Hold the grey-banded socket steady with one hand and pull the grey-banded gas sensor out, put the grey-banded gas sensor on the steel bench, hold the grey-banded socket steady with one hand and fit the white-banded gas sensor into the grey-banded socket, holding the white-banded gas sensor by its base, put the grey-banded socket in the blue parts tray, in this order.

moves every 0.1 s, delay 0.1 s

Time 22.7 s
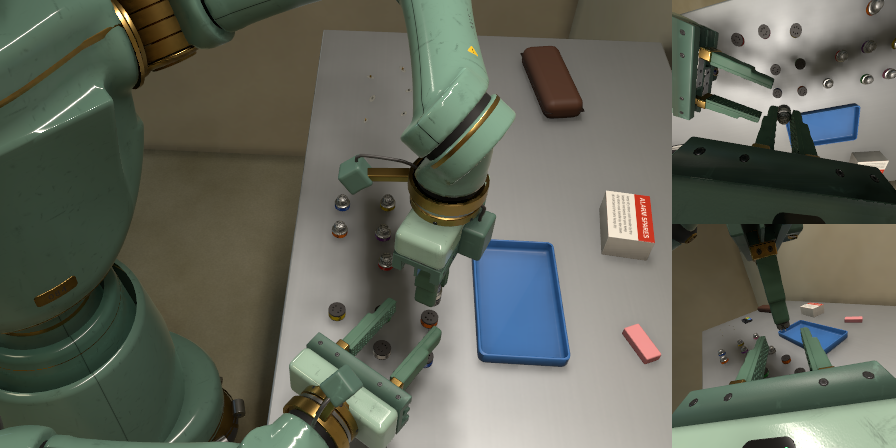C548 R521658356563500577577500437045e413657322 L524653362500600500549501587019e517598435

R489500487 L535518529
R493500492 L536519528
L535519527
L532521525501499499500
L525523521
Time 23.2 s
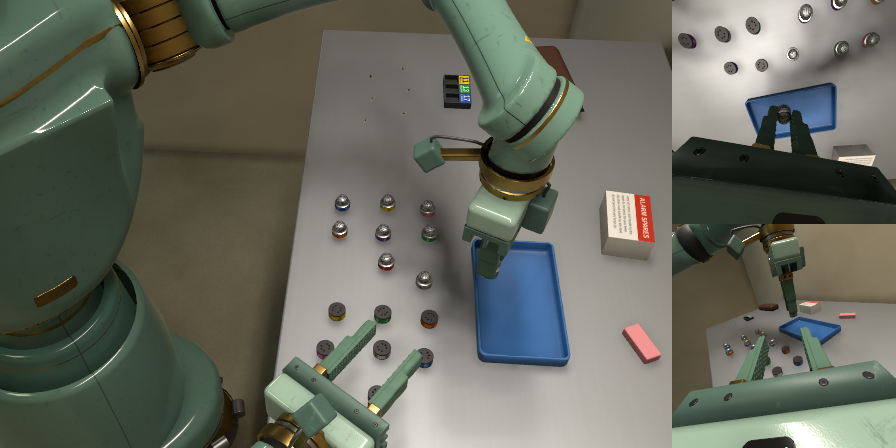C548 R515658350563500577577500437045e408658317 L542661376499600500549501587019e521607446

L515522512
L506520505
L500512501
hold
hold
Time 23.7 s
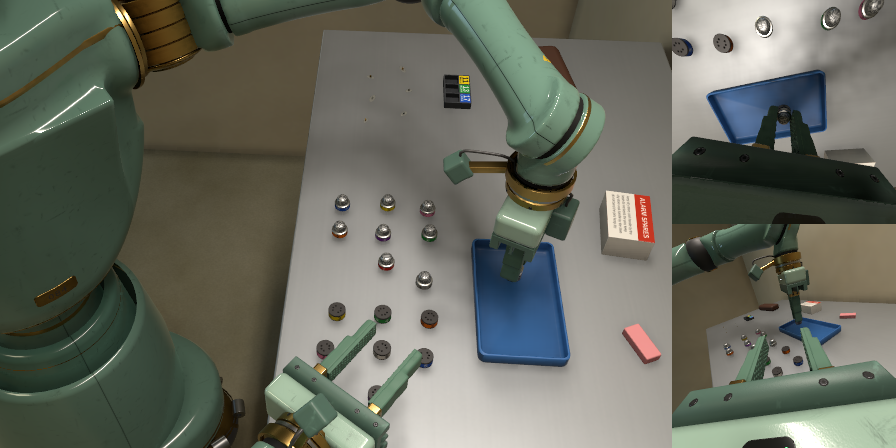C548 R515658350563500577577500437045e408658317 L551672383500600500548500588019e522613449

hold
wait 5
L500506500
L500512500
L500513500
L499510500
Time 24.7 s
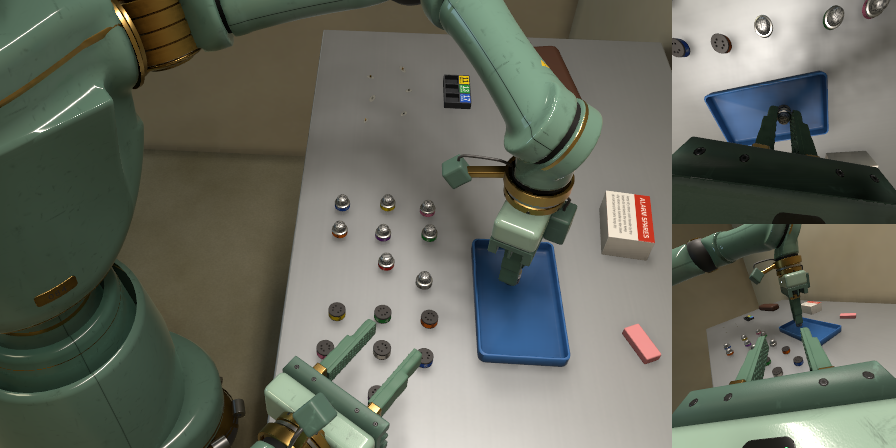C548 R515658350563500578578500437045e409658317 L551674383500600501548500588019e522614449

L499506501
L499504501499500500517
hold
L500502500500500500500
L500500500
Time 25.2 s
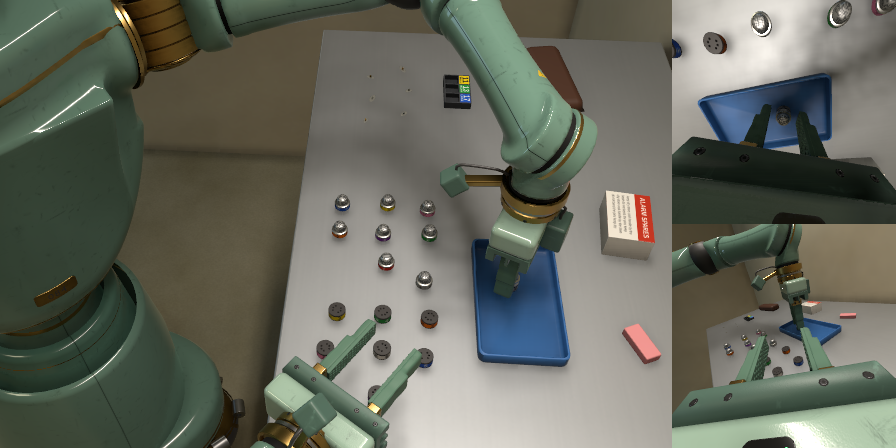C548 R515658350563500578578500437045e409658317 L551677383500600500548500588036e523615449

hold
hold
hold
L499492500
L499482500500500500504
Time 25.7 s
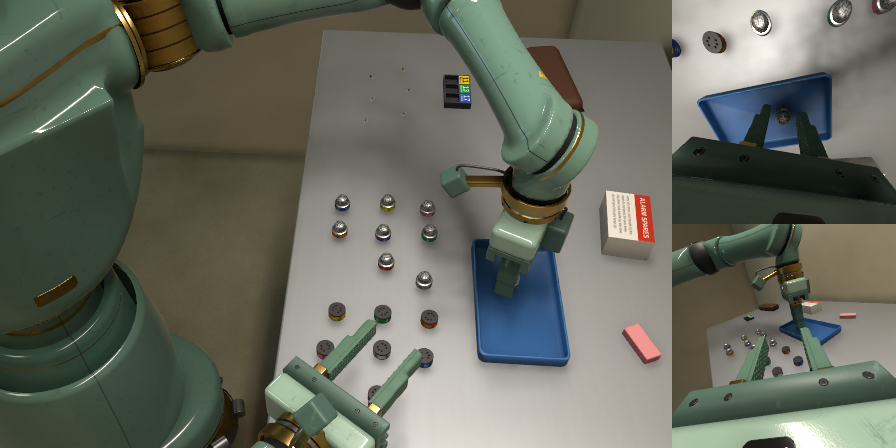C548 R515658350563500578578500437045e409658317 L551676383500600500548500588036e523615449

L496470501e497482502
L492463502500500500507
L487459503
L484462504500500500503
L486471504
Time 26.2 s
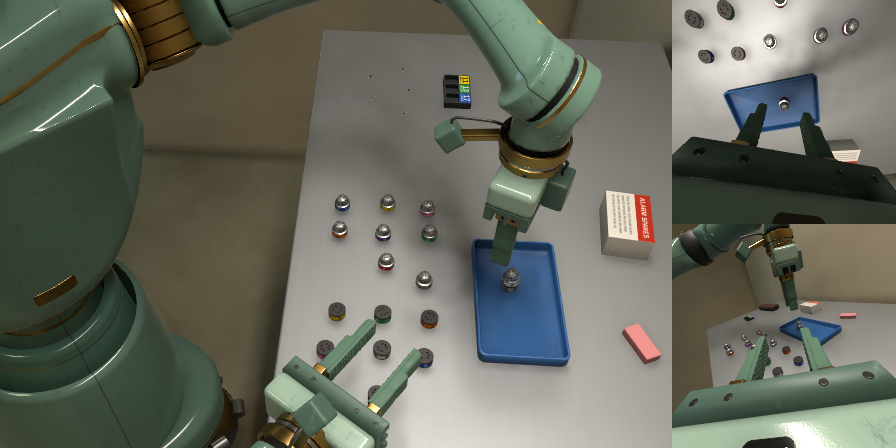C548 R515658350563500578578500437045e409657317 L548659384500600499548500588050e521608451

L489480503
L494491502
hold
hold
L499500500
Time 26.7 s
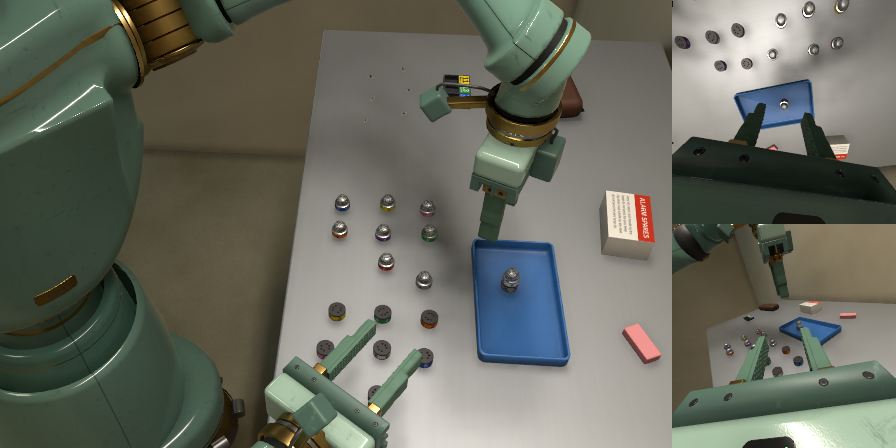C548 R515658350563500578578500437045e409657317 L544652385500600500548500588050e519603453

L499500500
hold
hold
hold
hold
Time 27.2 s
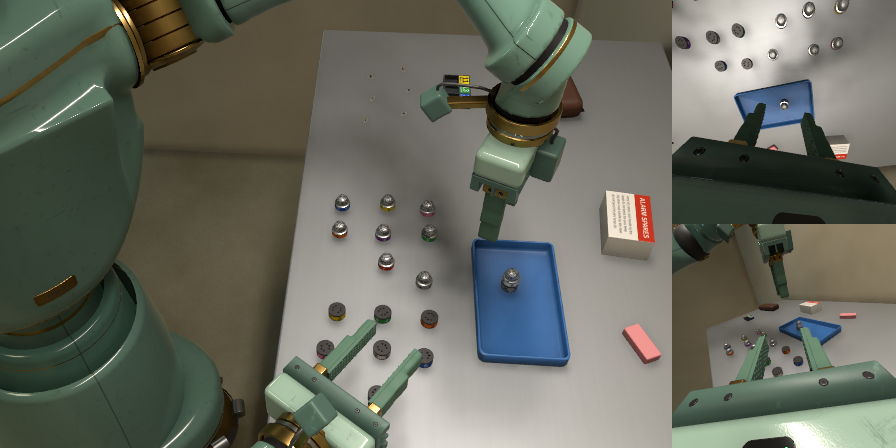C548 R515658350563500578578500437045e409657317 L544651385500600500548500588050e519603453

hold
hold
hold
hold
hold
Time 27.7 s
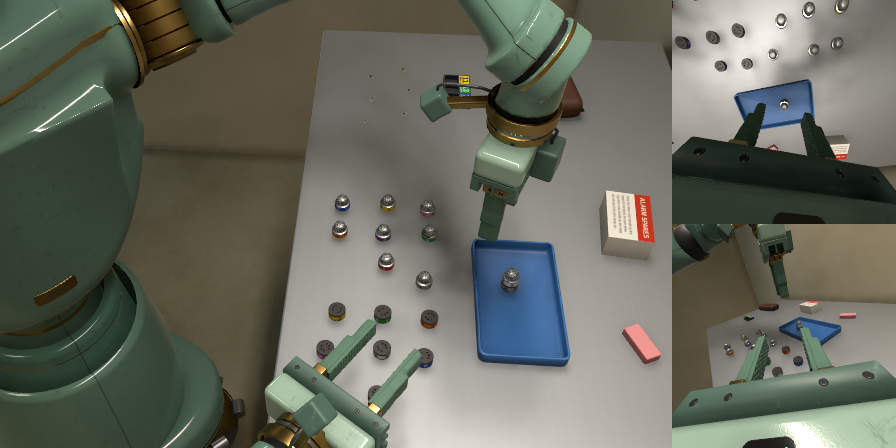C548 R515658350563500578578500437045e409657317 L544651385500600500548500588050e519603453

done
